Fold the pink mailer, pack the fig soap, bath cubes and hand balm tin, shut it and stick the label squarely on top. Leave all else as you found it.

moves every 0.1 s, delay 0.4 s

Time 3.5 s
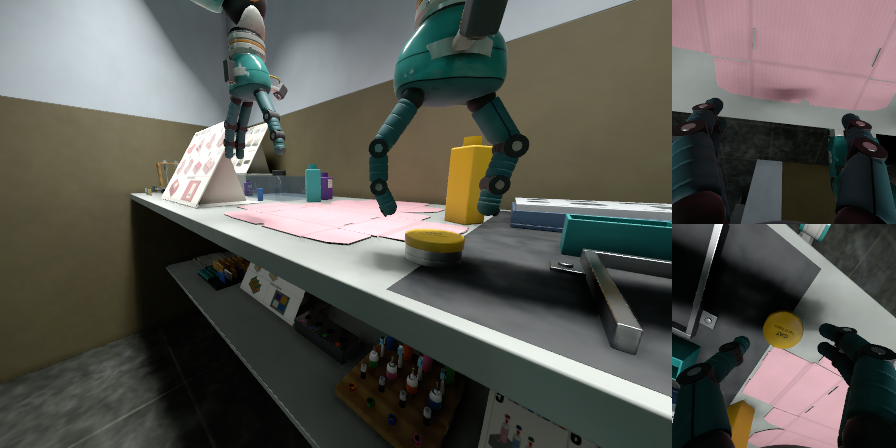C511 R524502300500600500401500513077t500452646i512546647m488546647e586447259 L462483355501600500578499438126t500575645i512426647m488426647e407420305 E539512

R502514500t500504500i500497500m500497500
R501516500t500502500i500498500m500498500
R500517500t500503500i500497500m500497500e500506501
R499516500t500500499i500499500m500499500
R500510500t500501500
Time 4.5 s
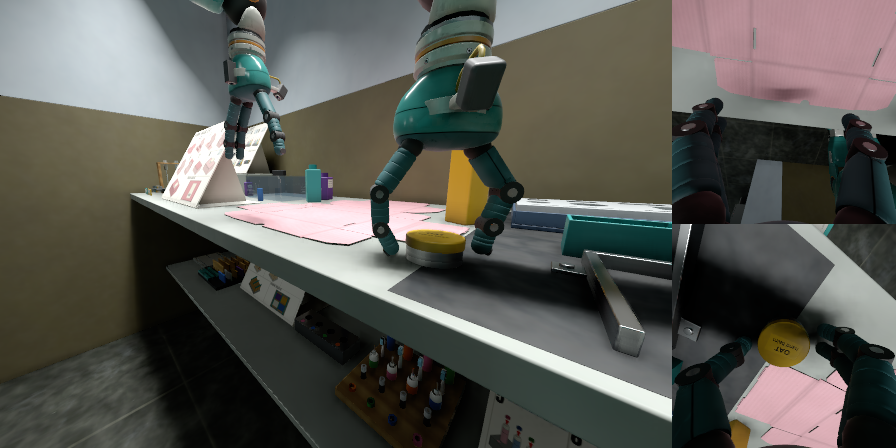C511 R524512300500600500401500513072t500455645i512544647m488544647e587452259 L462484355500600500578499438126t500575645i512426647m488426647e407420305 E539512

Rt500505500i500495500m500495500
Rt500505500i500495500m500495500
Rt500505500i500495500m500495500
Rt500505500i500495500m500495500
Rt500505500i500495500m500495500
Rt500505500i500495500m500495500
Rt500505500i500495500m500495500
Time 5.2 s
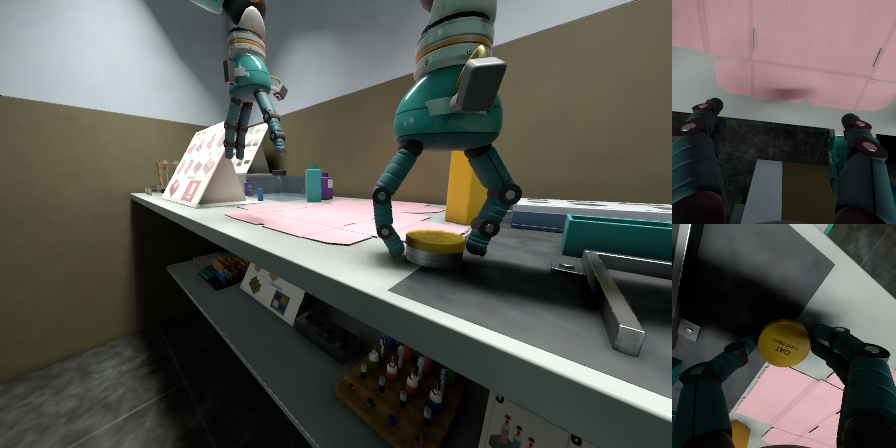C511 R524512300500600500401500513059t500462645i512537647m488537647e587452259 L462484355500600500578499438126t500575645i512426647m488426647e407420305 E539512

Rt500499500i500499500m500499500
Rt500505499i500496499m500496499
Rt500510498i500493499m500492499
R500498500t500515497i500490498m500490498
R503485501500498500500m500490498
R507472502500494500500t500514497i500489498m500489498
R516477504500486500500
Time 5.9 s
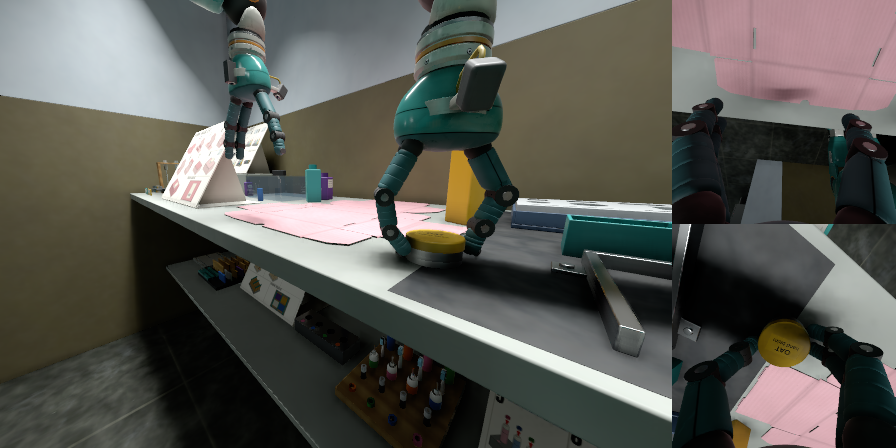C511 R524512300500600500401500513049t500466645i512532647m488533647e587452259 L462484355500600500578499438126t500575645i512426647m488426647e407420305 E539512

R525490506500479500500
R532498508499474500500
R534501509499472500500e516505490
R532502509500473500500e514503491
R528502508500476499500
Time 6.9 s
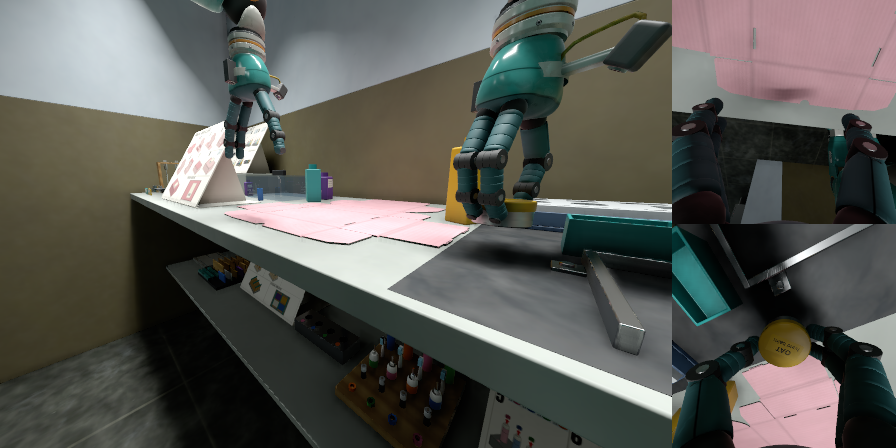C511 R546505306500600499413500451048t500467645i512532647m488532647e597451252 L462483355501600500578499438126t500575645i512426647m488426647e407420305 E539512

R500513500
R499509500
hold
hold
hold
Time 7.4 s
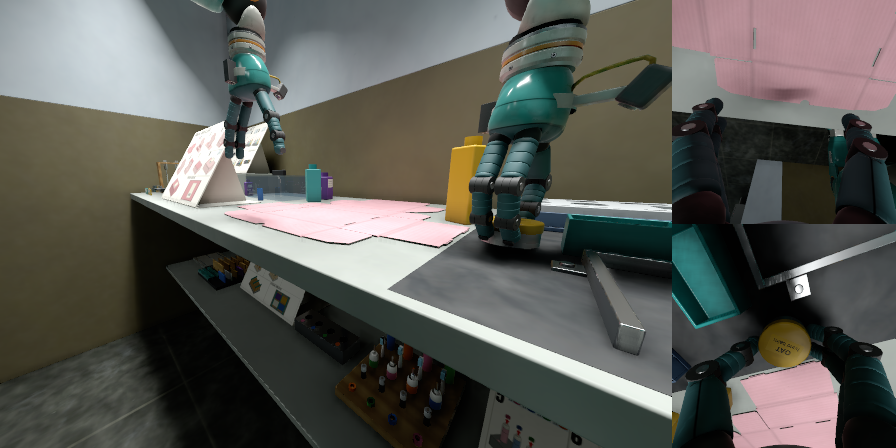C511 R548511307500600500415500447048t500467645i512532647m488532647e599456252 L462483355500600500578499438126t500575645i512426647m488426647e407420305 E539512

Rt500507499i500495499m500494499
Rt500499500i500499500m500499500
Rt500499500i500502500m500502500
Rt500498500i500503500m500503500
Rt500497500i500504500m500504500
Rt500492500i500508500m500508500
Ri500508500
hold
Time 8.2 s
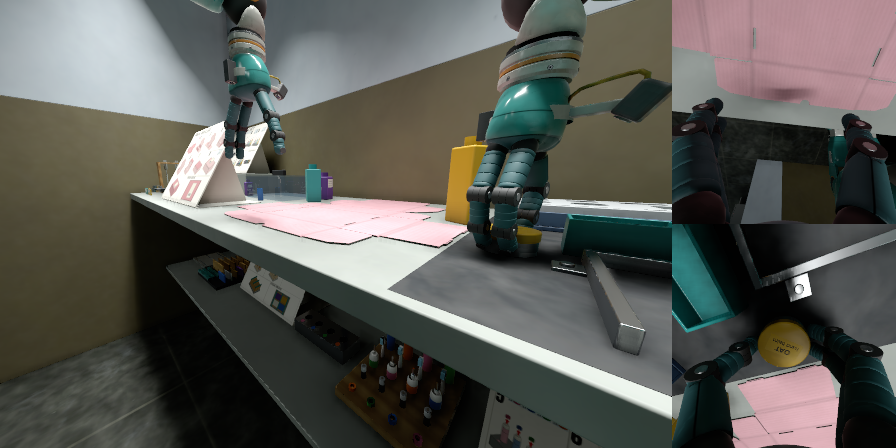C511 R548512307500600500415500447052t500464646i512533647m488534647e599456252 L462483355500600500578499438126t500575645i512426647m488426647e407420305 E539512

hold
Ri500501500
R500492500
R500476499
R499463497t500492500i500509500m500509500e498478498
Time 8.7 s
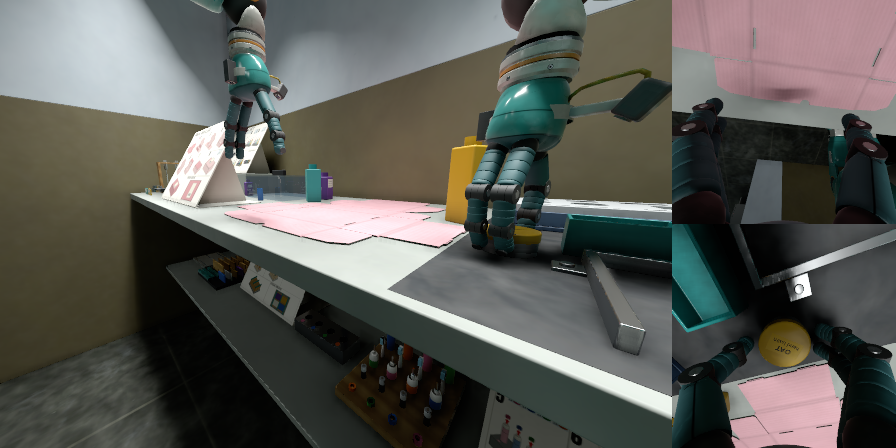C511 R548512307500600500415500447068t500457646i512542647m488542647e599456252 L462483355500600500578499438126t500575645i512426647m488426647e407420305 E539512

R497456491t500489500i500511500m500511500e498472495
R496453486
R495451481499500500500
R494452481
R495461483e498476492
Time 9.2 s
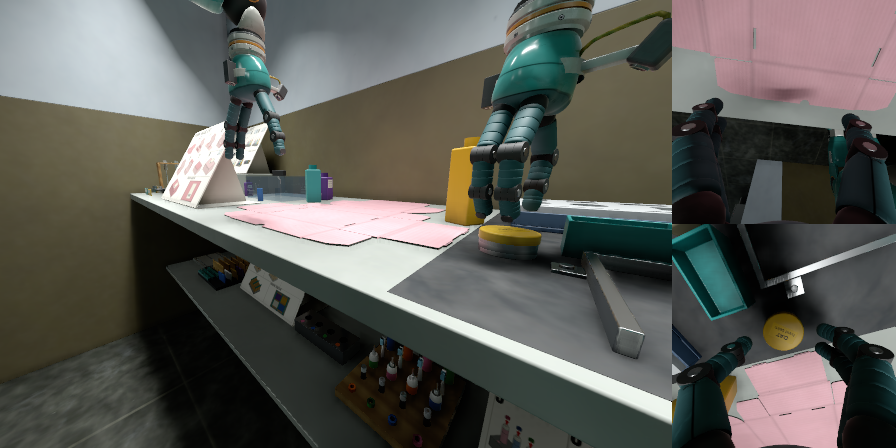C511 R547498305500600501415500447081t500451646i512548647m488548647e598448250 L462483355500600500578499438126t500575645i512426647m488426647e407420305 E539512

R496474489e498480493
R498489495e498489497
R500499499e500498499
Re500500500
hold
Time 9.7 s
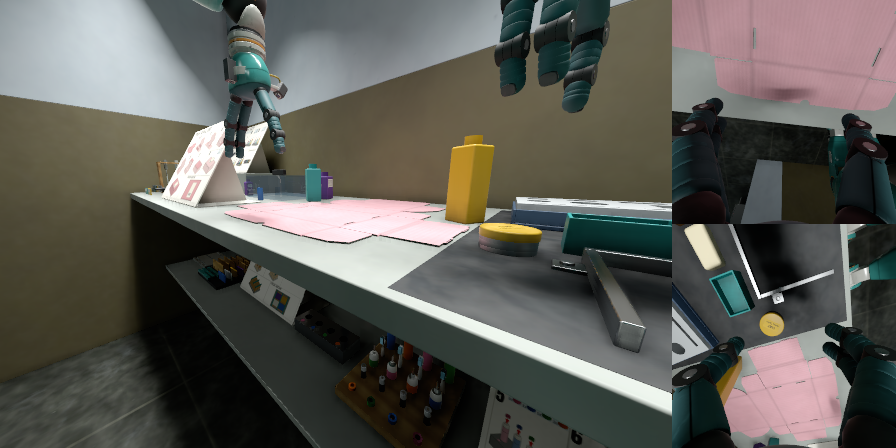C511 R545476296500600501415500447089t500446646i512553647m488552647e597435246 L462483355501600500578499438126t500575645i512426647m488426647e407420305 E539512

E492500
E468500
E435500
E405500
E388500
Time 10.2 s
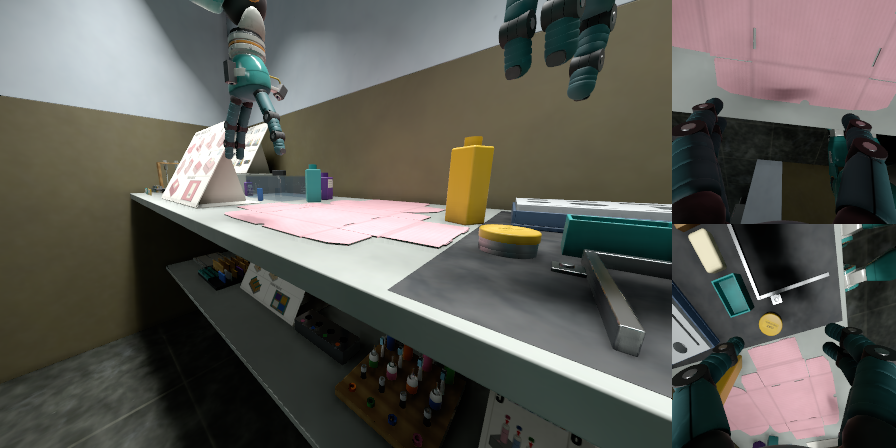C511 R544475296500600500416500446089t500446646i512553647m488552647e597434247 L461483355500600500579499438126t500575645i512426647m488426647e406420304 E538512

E389500
E409500
E443500
hold
hold
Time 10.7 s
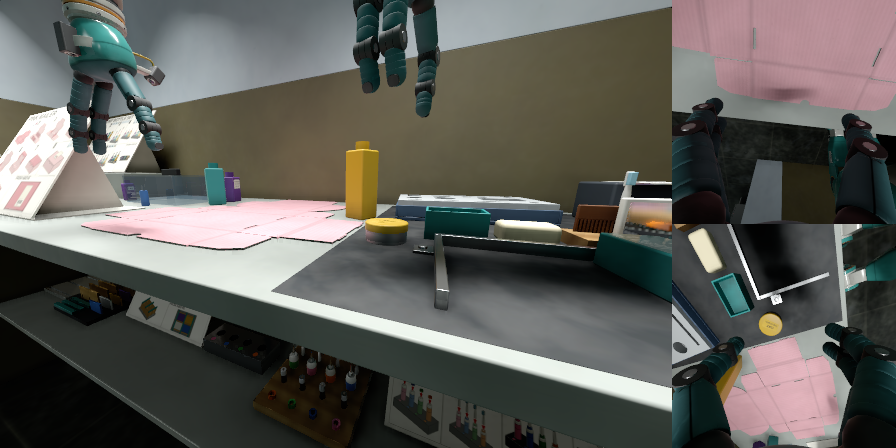C511 R506475309500600500449500414089t500446646i512553647m488552647e576434288 L406483323501600500598499480126t500575645i512426647m488426647e380420253 E511512

hold
hold
hold
hold
R500499500 L500499500
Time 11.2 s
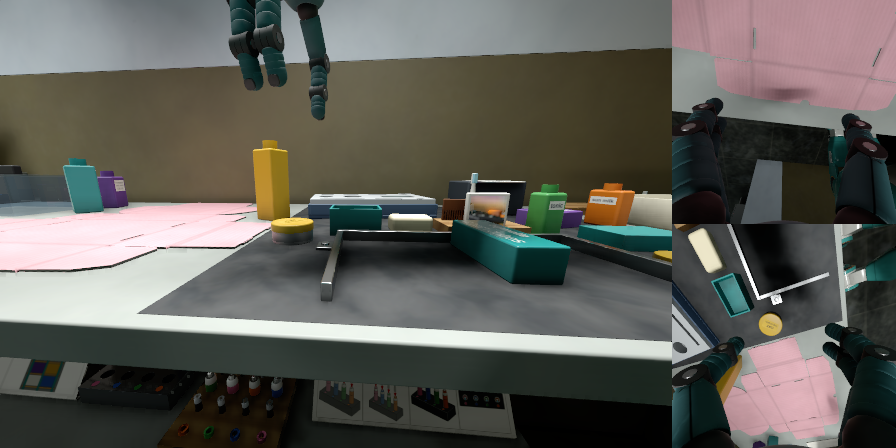C511 R489475308500600500467500406089t500446646i512553647m488552647e561434302 L388483303501600500600499500126t500575645i512426647m488426647e376420229 E500512

R500494500e494515506 L500494500e495502500
R500486499e488525510 L500486500e490501500
R500483500e486521508 L500482501501500500500e490497500
R500484500e489508503 L500484500e492496501
R500492500e495501501 L500491500499500500500e493499503
L500498500e496502503
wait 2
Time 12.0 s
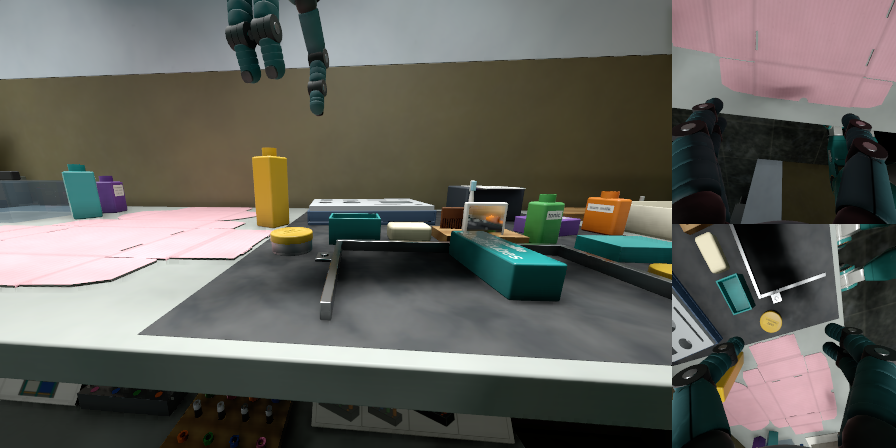C511 R489474308500600500467500406089t500446646i512553647m488552647e557447304 L387482302501600501600499500126t500575645i512426647m488426647e372424228 E500512

R500499500
hold
hold
hold
hold
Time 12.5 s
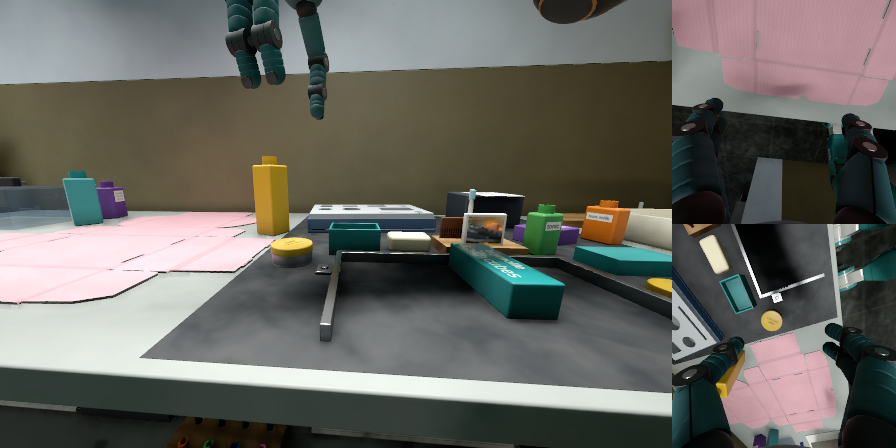C511 R489475308500600500467500406089t500446646i512553647m488552647e556449304 L387483302501600500600499500126t500575645i512426647m488426647e371427229 E500512

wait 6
Rt500499500i500502500m500502500
Rt500494501i500507501m500507501
Rt500487501i500514501m500514501
Rt500484500i500517500m500517500
Rt500485499
Ri500508499m500508499
hold
hold
hold
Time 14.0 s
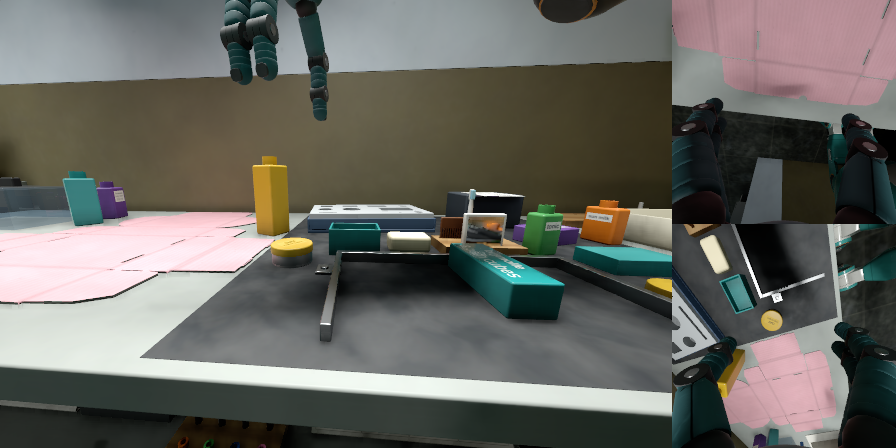C511 R489475308500600500467500406121t500431646i512569647m488569647e556449304 L387483302501600500600499500126t500575645i512426647m488426647e371427229 E500512

hold
R499501501500501501500
R497502503501502502500
R495503506502503504500
R493504508502504506500
R490505511503505508500
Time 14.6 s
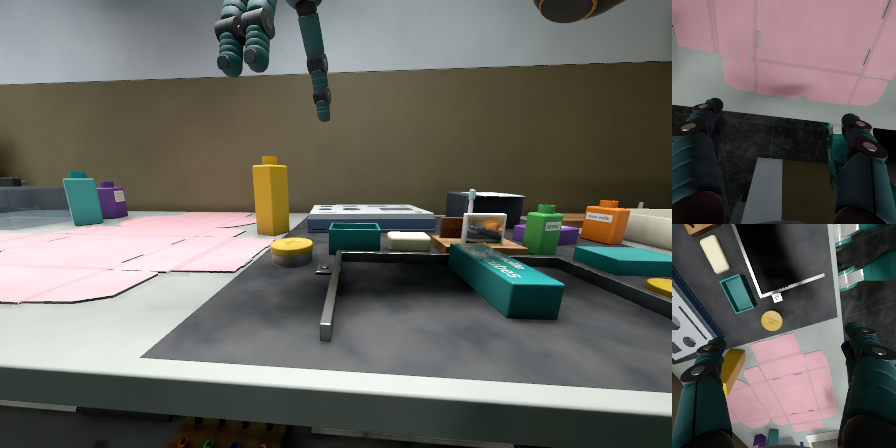C511 R489475308500600500467500406126t500424645i512574647m488574647e556449304 L387483302501600500600499500126t500575645i512426647m488426647e371427229 E500512

R488506514504506510500
R487506516505507512500e510508501
R486505518506508514500e512508501
R485503520506508515500e512510501
R484502523507509517500e514510500
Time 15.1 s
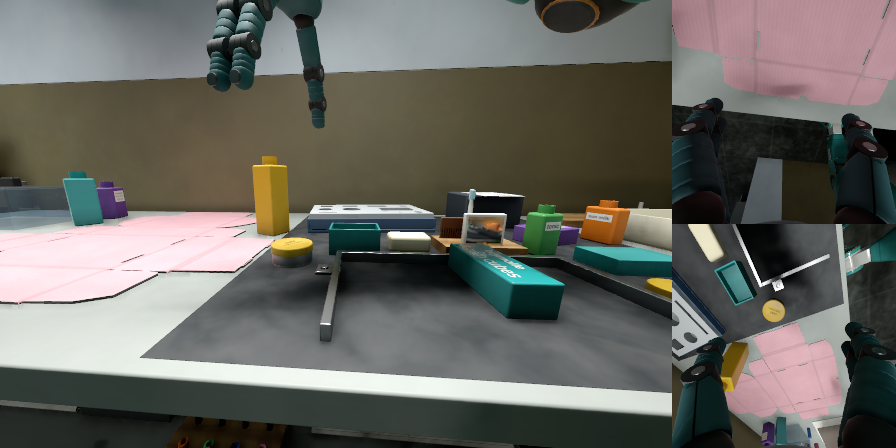C511 R485477312489599505460500408126t500424645i512574647m488574647e558452305 L387483302501600500600499500126t500575645i512426647m488426647e371427229 E500512

R484500526508509519500
R485497527509508520500
R486496528509508521500e515518500
R486490528510508523500e519513498
R489487527511507523500e520515497 L500499500
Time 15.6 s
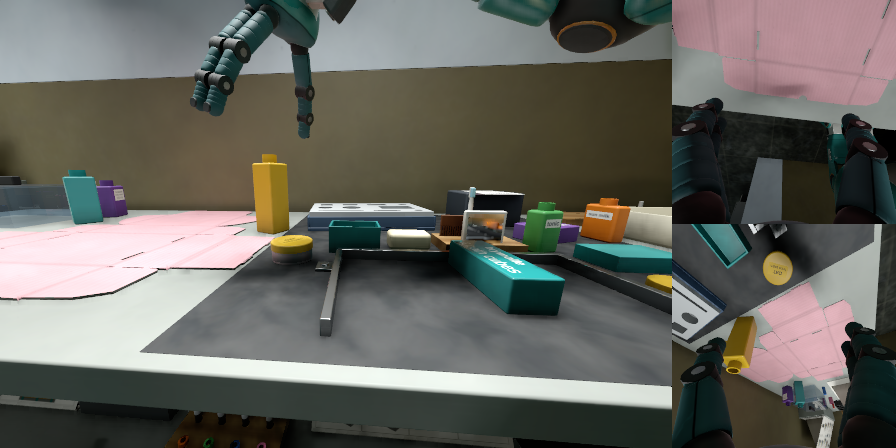C511 R476479323464591520447497416126t500424645i512574647m488574647e565458305 L387483302501600500600499500126t500575645i512426647m488426647e371427229 E500512

R491481524512505524500e518517497
R494480521512503525500e520519496
R497476517513501525500e522518494
R500474511514499525500e521518493
R502473504514497524500e522520492
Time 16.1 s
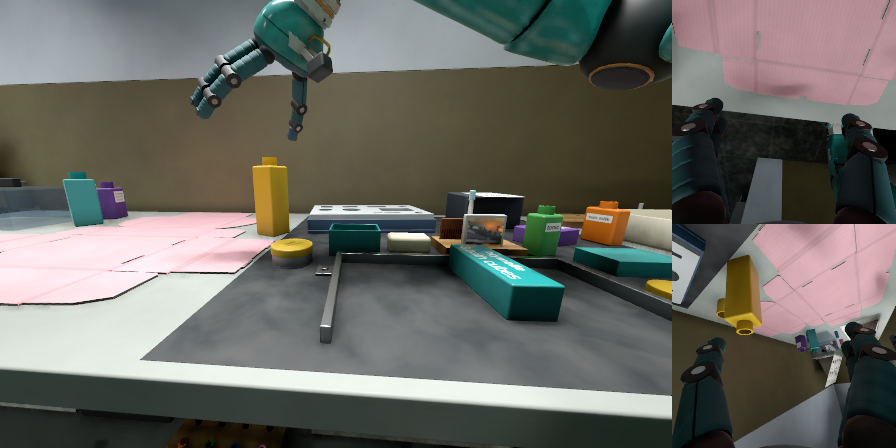C511 R468474339435565541438487422126t500424645i512574647m488574647e574467304 L387483302501600500600499500126t500575645i512426647m488426647e371427229 E500512

R505473497515495523500e522519491
R507471489516492522500e520514491
R507469482517490521500e519511491
R506466475518487519500e515505493
R503465469519484515500e512497495
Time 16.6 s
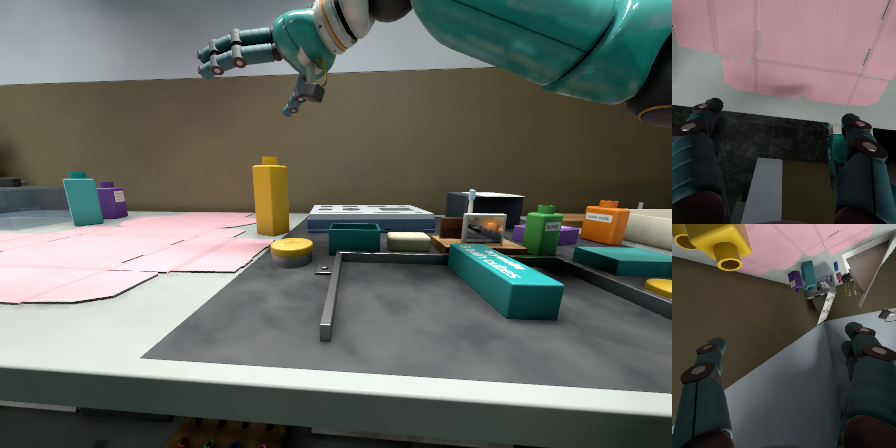C511 R467458345415518550447480417126t500424645i512574647m488574647e585476300 L388483302501600500600499500126t500575645i512426647m488426647e371427229 E500512

R499467464520482510500e506488499
R495473460520480504500e503481501
R494484458520479498500e502477501
R495496459519479492500e500475501
R498509463517479486500e501475500
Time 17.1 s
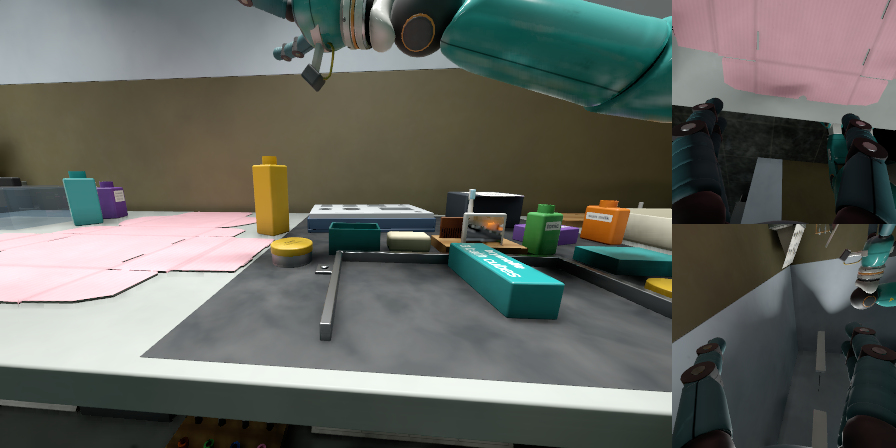C511 R469440331407475527474496404126t500425645i512574647m488574647e593475297 L387483302501600500600499500126t500575645i512426647m488426647e371427229 E500512

R501522469515482480500e501474499
R505531478514485476500e502476498
R510538488513489472500e500476498
R516541498511493470500e500475497
R522542507510498468500e502477496
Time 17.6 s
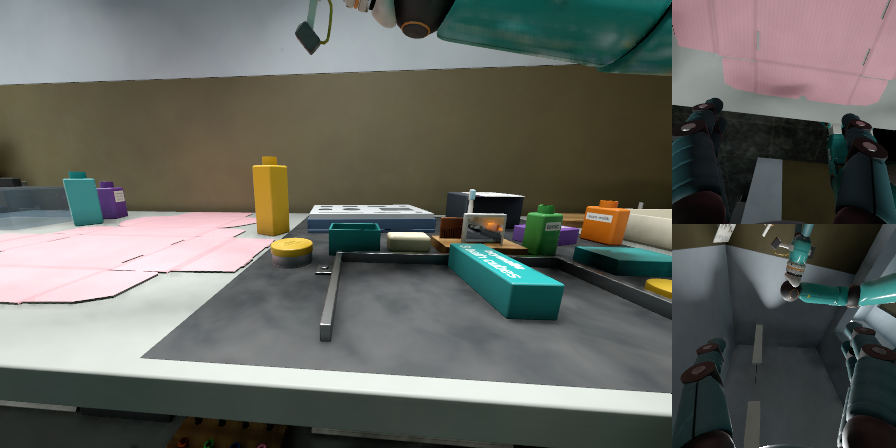C511 R468437309403486481514529405126t500425645i512574647m488574647e594462297 L387483302501600500600499500126t500575645i512426647m488426647e371427229 E500512

R528539514510502468500e500478496
R533535522509506468500e501479495
R536530527508509469500e501481495
R538523529508512471500e500481495
R540517530508514473500e501484495
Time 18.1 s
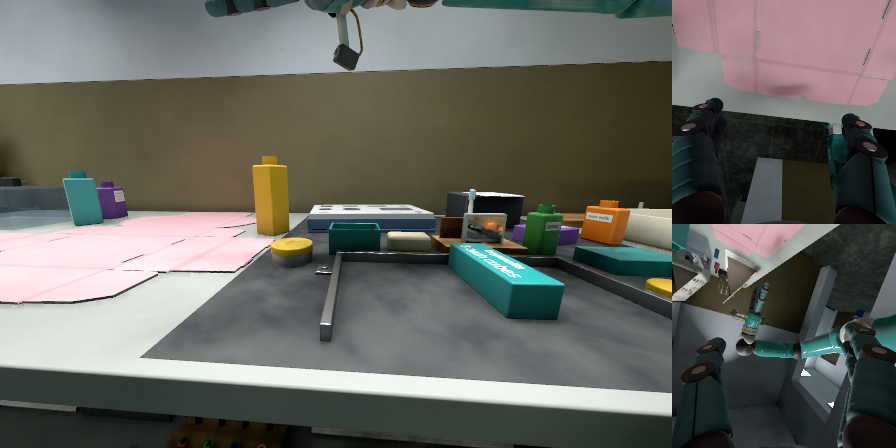C511 R476460306414543471544532416126t500425645i512574647m488574647e594451296 L387483302501600500600499500126t500575645i512426647m488426647e371427229 E500512

R541512530507515476500e501486495
R540506528507516478500e500485495
R538501526507516481500e499487496
R535498523507515484500e500489496
R532497519506513486500e500492497
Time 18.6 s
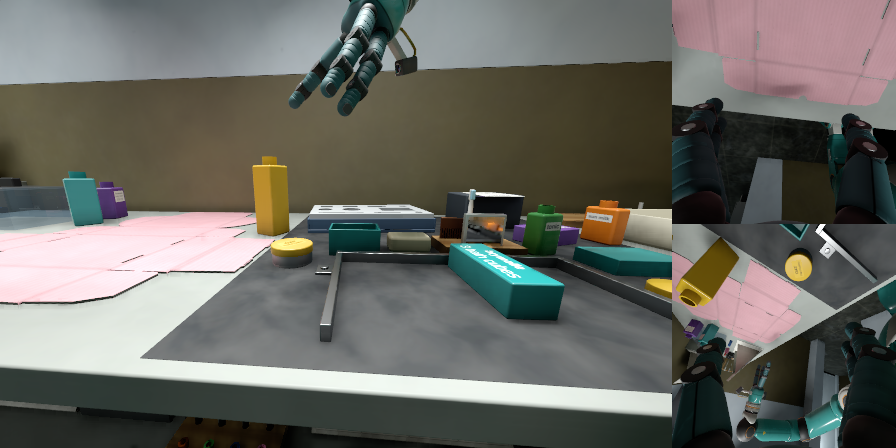C511 R498475323446584496540521411126t500425645i512574647m488574647e595442293 L387483302501600500600499500126t500575645i512426647m488426647e371427229 E500512

R527495515505512488500e500493497
R522495512504510491500e499494498
R517495509504508493500e500495498
R512497506503506495500
R506498503
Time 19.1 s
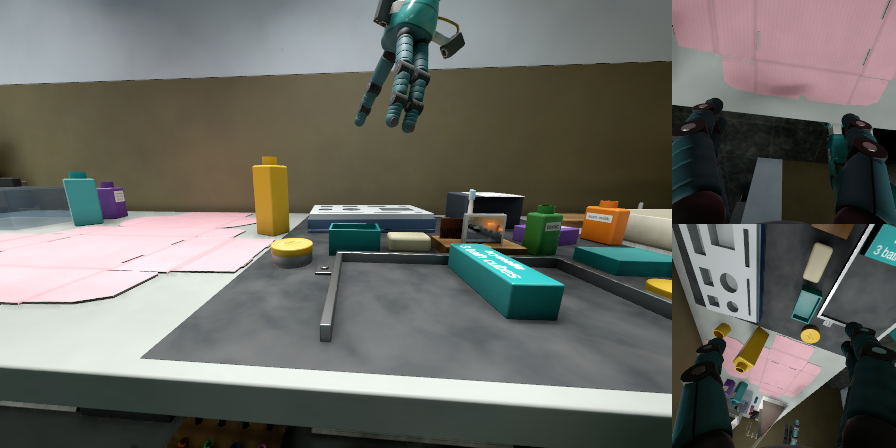C511 R518475336477596517521522405126t500425645i512574647m488574647e596437291 L387483302501600500600499500126t500575645i512426647m488426647e371427229 E500512

R502499501500501499500
hold
hold
hold
L500500501
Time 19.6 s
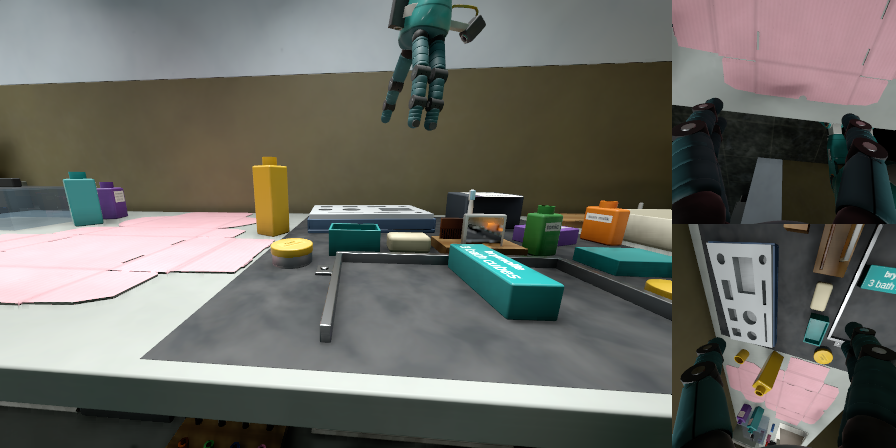C511 R526473340488596524512526404126t500425645i512574647m488574647e596435290 L387483302501600500600499500126t500575645i512426647m488426647e371427229 E500512

L500501502501499499500
L500502504502498498500e496507501
L500503506502497497500e493513503
L501505509502497497500e492516506
L502506512503496496500e492517507
L504506515503496495500e492519510
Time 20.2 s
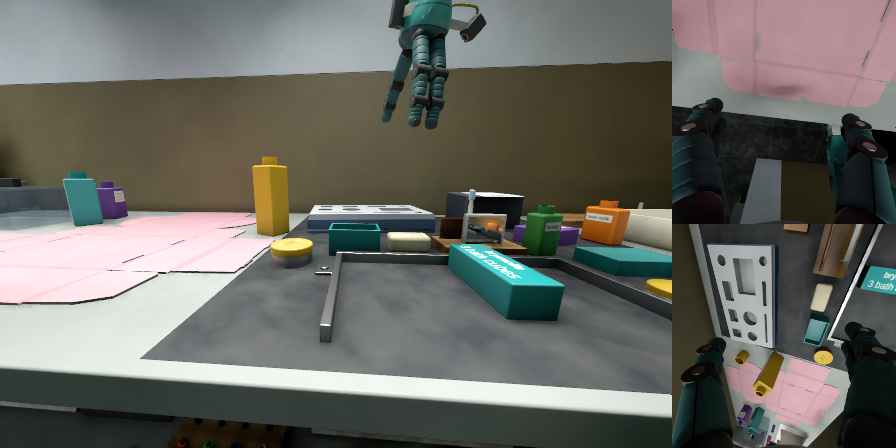C511 R526473340488596524512526404126t500425645i512574647m488574647e596435290 L388484303502600501600498501126t500575645i512426647m488426647e370428229 E500512

L507506518503496495500e492521514
L511507521504496495500e493522517
L516506524504496495500
L520505526503497496500
L524503528503498497500e502519531
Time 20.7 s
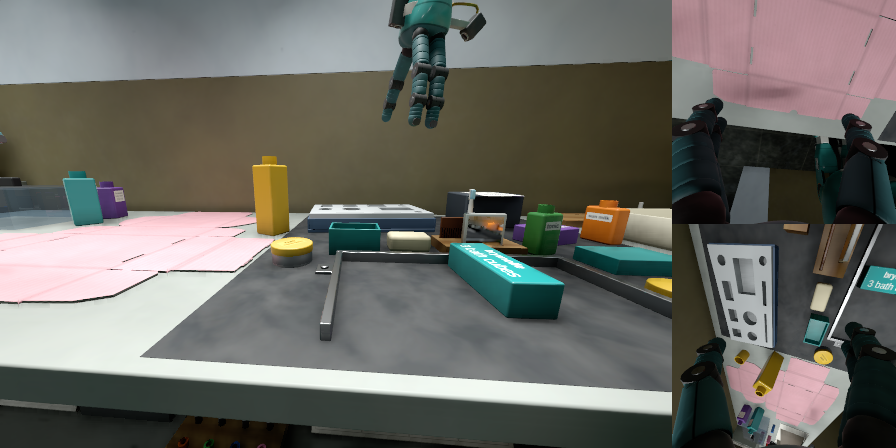C511 R526473340488596524512526404126t500425645i512574647m488574647e596435290 L389486310510599507599490508126t500575645i512426647m488426647e366438234 E500512

L529500530504498497500e506513533
L534495531504499498500e509510534
L537493530504500499500e513505536
L539490529504500500500e516501535
L540486527505500502500e518497533
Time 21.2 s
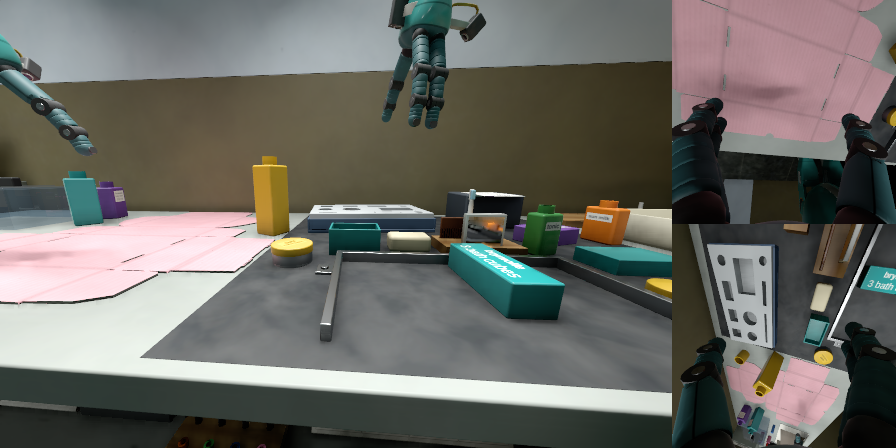C511 R526473340488596524512525404126t500425645i512574647m488574647e596435290 L401488325517598514597482513126t500575645i512426647m488426647e366449249 E500512

L540483524505500503500e521492532
L539481521505500503500e522490529
L538481518506500504500e523487526
L535480515506501504500e522485521
L531480512506500504500e520486517
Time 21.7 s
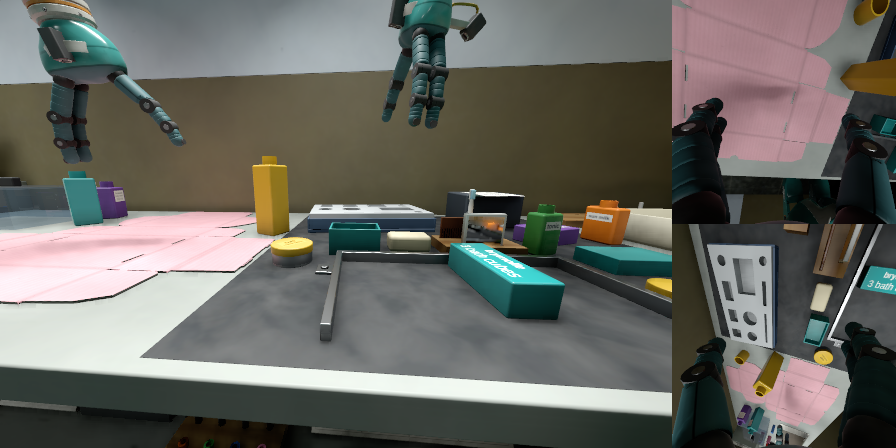C511 R526473340488596524512526404126t500425645i512574647m488574647e595435290 L423482340515597521598482511126t500575645i512426647m488426647e375449268 E500512

L527481509506500504500e519485514
L522483507505500504500e517486511
L517487505504500503500e513490508
L512491503503500502500e509493505
L507495502e505495502
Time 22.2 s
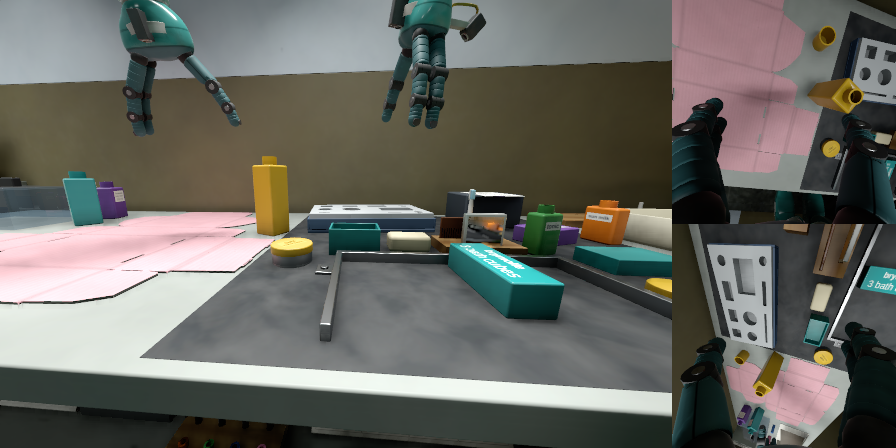C511 R526473340488596524512526404126t500425645i512574647m488574647e596435290 L441471348508595531599489510126t500575645i512426647m488426647e387441280 E500512

hold
hold
hold
Rt500508500i500492500m500492500 Lt500492500i500508500m500508500
Rt500512500i500488500m500488500 L500499500t500488500i500512500m500512500
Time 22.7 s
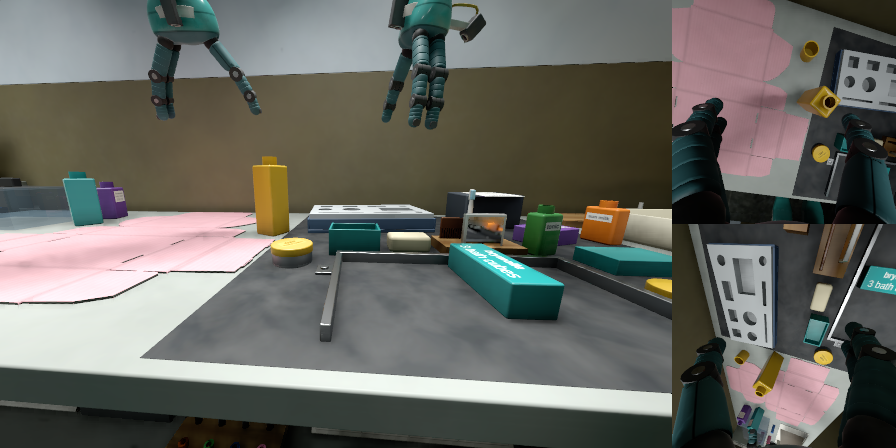C511 R526473340488596524512525404126t500425645i512574647m488574647e596435290 L446467350504594535599492509126t500575645i512426647m488426647e392438282 E500512

Rt500511500i500489500m500489500 Lt500489500i500511500m500511500
Rt500509499i500489499m500490499 Lt500491500i500511500m500511500
Rt500507500i500489500m500489500 Lt500493500i500511500m500511500
Rt500506500i500489500m500489500 Lt500494500i500511500m500511500
Rt500506500i500488500m500488500 Lt500494500i500511500m500511500
Rt500507500i500488497m500489497 Lt500494499i500511497m500511497
